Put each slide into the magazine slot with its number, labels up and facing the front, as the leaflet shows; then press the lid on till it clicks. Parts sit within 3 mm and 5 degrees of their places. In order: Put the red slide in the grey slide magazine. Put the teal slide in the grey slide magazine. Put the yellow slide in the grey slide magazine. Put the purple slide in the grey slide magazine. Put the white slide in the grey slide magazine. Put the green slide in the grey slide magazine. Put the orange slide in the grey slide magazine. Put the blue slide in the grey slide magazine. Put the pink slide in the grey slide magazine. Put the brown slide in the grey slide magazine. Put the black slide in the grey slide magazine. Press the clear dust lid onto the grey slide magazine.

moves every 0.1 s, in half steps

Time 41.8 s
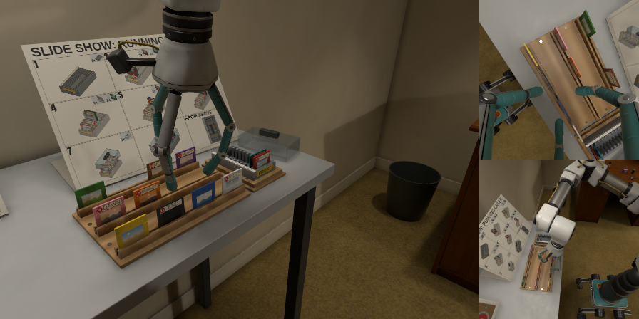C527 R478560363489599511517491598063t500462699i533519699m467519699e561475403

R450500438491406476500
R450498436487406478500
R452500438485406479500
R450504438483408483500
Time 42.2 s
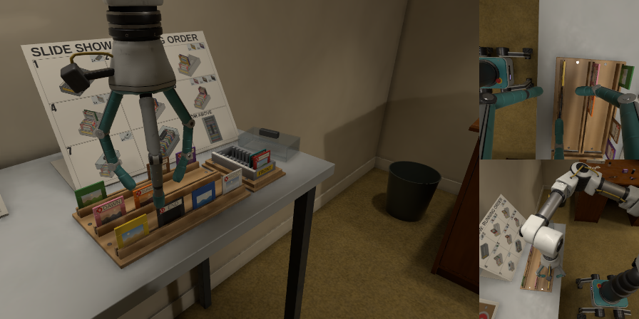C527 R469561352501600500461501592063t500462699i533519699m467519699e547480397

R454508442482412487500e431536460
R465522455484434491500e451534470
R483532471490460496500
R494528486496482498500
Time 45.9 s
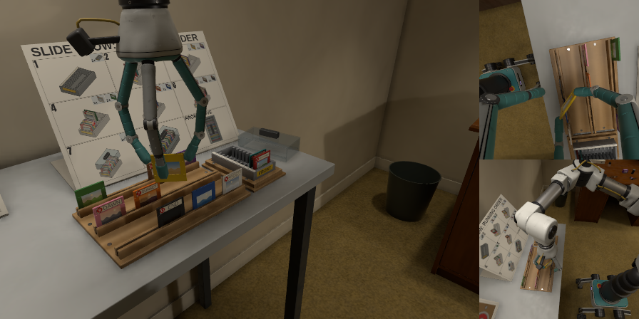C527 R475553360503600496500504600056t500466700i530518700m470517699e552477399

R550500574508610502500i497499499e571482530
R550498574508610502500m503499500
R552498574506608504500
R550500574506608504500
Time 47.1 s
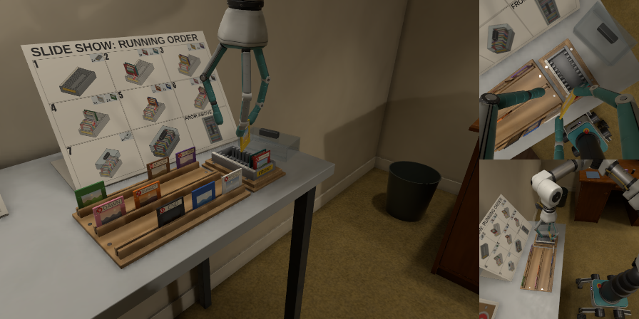C527 R500554400493600506594509466056t500466700i530517700m470517700e592472409

R540518555498584510500
R531536535500560508500
R518548515500532504500
R508548502
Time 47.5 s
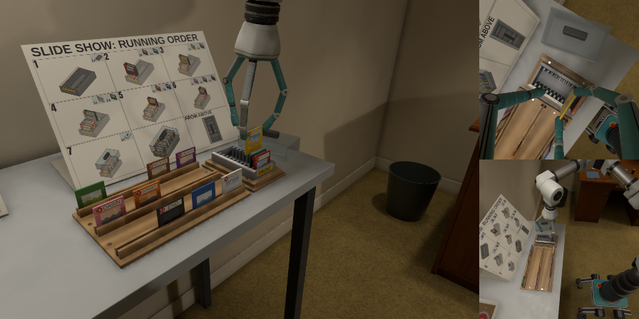C527 R506560408491599508571513431056t500466700i530517700m470517700e600475411

R504532496i496500500
R502516496
hold
hold
hold
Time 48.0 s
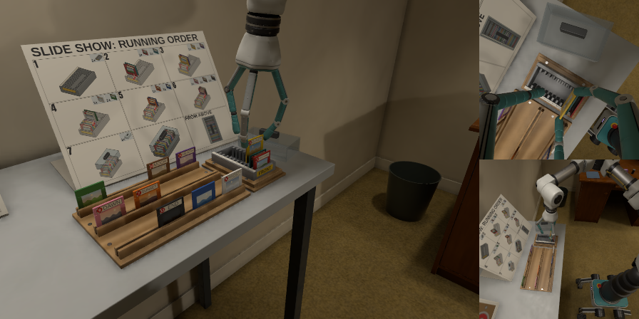C527 R506564408491599509571513430056t500466700i530517700m470517700e600476411

R498502496500500498500
R498506496
R498510496i495499499m503500499
R498514496
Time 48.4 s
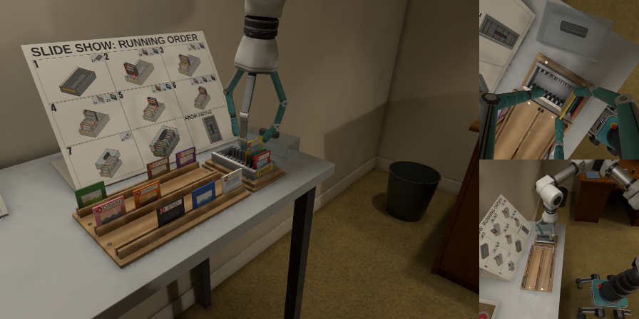C527 R506565408492599508571512430056t500466700i530517700m470517699e599477411

R500518496
R500522498
R500522498i496499499
R498522498m504499500
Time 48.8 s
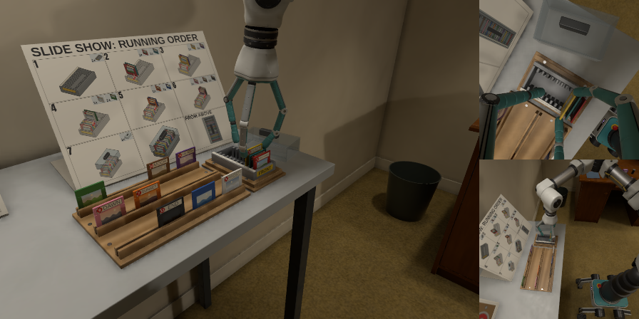C527 R506569408492599508571512430056t500466700i529517699m470517699e598478412

R500514498
hold
hold
R500498496m505499499
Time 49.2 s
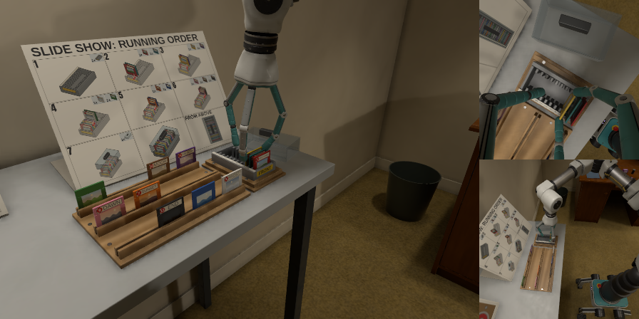C527 R506571408492599508571512430056t500466700i529517699m470517700e598479412

hold
Rt500497500i499501500m503501500
Rt500496500i501502500m501502500
Ri501503500m500502500
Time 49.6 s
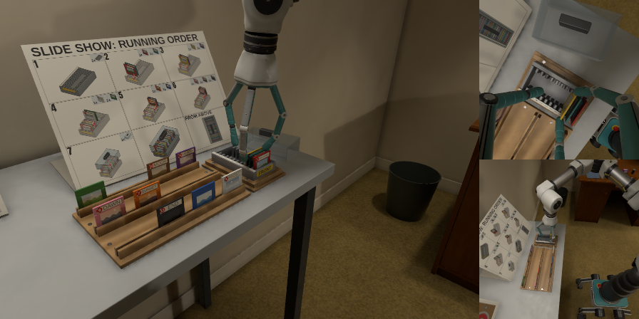C527 R506571408492599508571512430060t500463700i531518700m470519700e598479412

Ri501502499m499501499
hold
Ri501500500m498500500
hold
Ri501500501
Rm499500500
hold
R500494498
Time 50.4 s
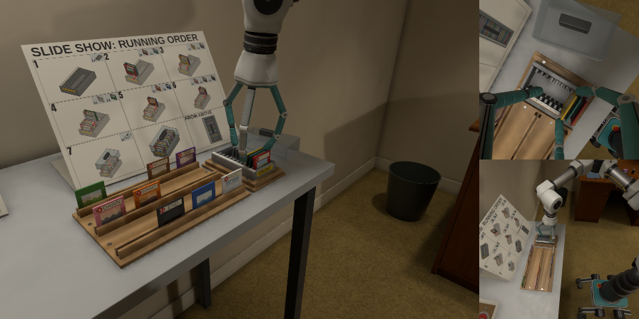C527 R506571408492599508571512430063t500462700i533520700m467519699e598479412

R500474498
R496454496502500502500
R478442491512500510500e504470492
R458446485521500521500
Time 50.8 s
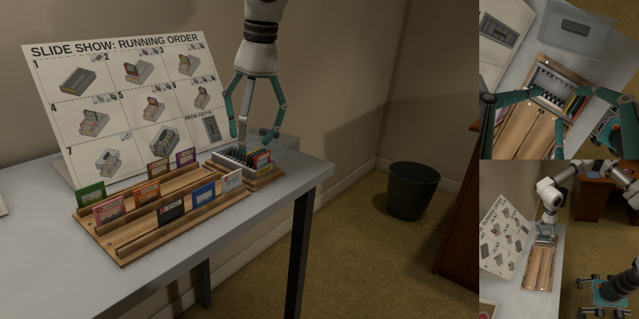C527 R504565408490599510570515430063t500462700i533520700m467519699e599477411

R439464478529500529500
R429482476535500535500
R425494476537500537500
R423496475537500537500
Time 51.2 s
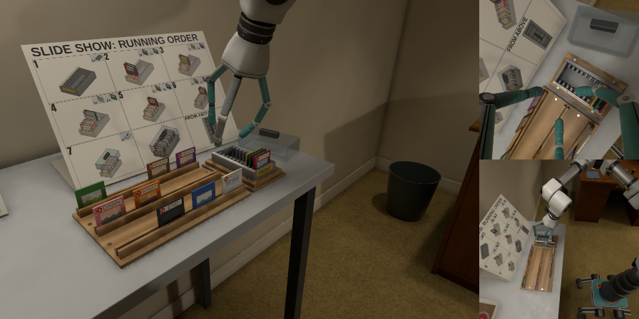C527 R492561406472591529565541436063t500462700i533520700m467519699e595472410

R423500477537500537500
R425506480535500535500
R440516488525500527500e444508494
R458524497515500517500e462512499
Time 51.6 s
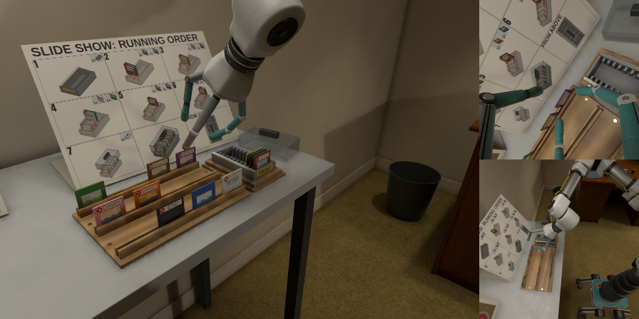C527 R478561405454576546554565446063t500462700i533520700m467519699e584471408

R480520501
hold
R500502498
hold
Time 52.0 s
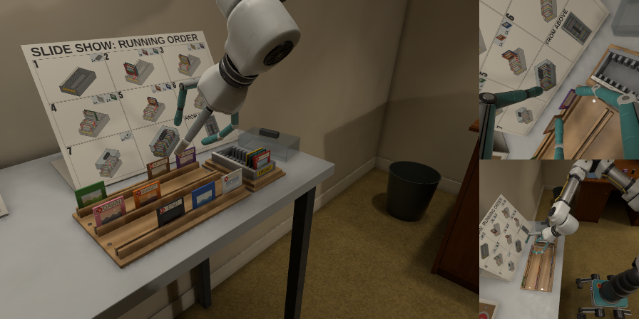C527 R475564405452573548552568448063t500462700i533520700m467519699e580472408

hold
R488504510
R477512519
R475518521
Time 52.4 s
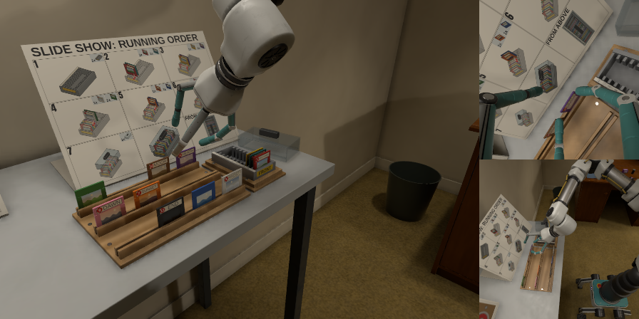C527 R472565408452573548552568448063t500462700i533520700m467519699e580473408

R483520515
R492520506500500502500
R498518500
R500512496
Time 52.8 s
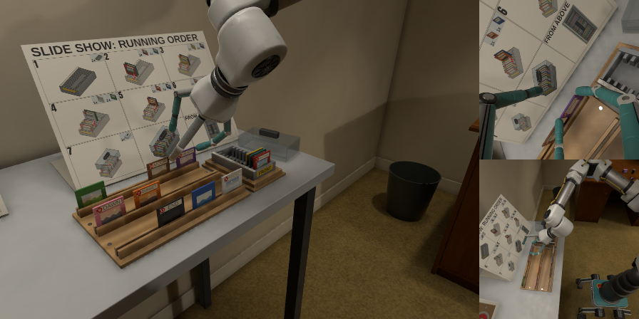C527 R471569409452573548552568448063t500462700i533520700m467519699e578476409

R500506496
R500500496
Rt500503500i498498500m502499500
Ri497497499m503498499
Rt500507498i491494498m509495498
